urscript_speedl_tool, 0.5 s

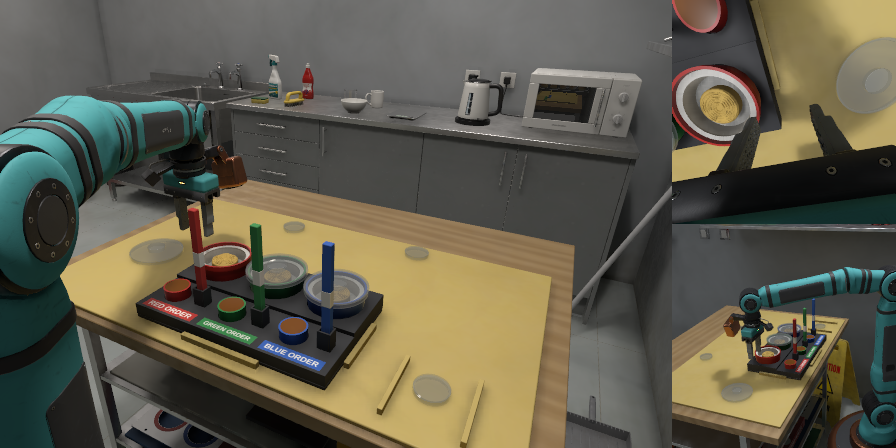R -291 410 883, 0 100 0, -89 1 46, 58. Camera 527, 1 41 91, 100 -2 0

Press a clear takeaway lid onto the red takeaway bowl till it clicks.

speedl(in_tool([-0.016, 0.219, 0.057, 0.00, 0.00, 0.00]), a=5)
rq_move(121)
